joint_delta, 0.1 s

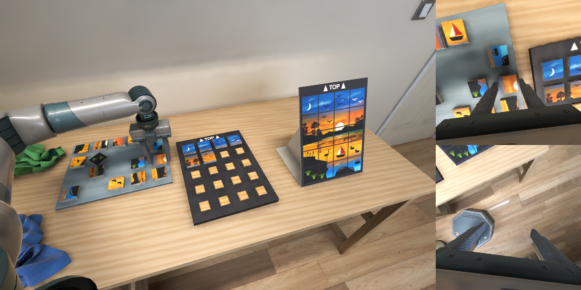R joints 3 112 5 127 -67 83 -144, 386 -462 274, 0 0 -100, 0 -100 0, 128. L joints 69 60 -78 103 79 -86 72, 570 397 28, 0 0 -100, 50 -86 0, 60. Torso joints 633. Base. Head 17 44. Camera 132 24 612, 69 21 -70, 29 -96 0

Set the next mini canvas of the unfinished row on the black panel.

L498500499499498503500500 B500500500
